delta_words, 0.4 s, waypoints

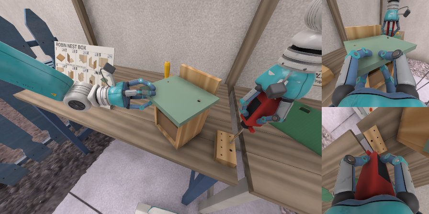R 255 206 203, -2 100 0, 12 0 99, 34, tips 0 -24 122, 22 0 122, 0 23 122, -26 0 122. L -27 197 278, 100 1 7, 5 -70 -71, 17, tips 0 18 122, 19 0 122, 0 -13 123, -13 0 122. Base. Head 12 42. Camera 1244, 0 67 74, 100 0 0

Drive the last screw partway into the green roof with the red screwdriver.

R down 3 close 15t500539469i453500452m503452451r550500450 L up 1 tipaway 0 close 15t500467476i454498444m500544437r543499440 B500500500
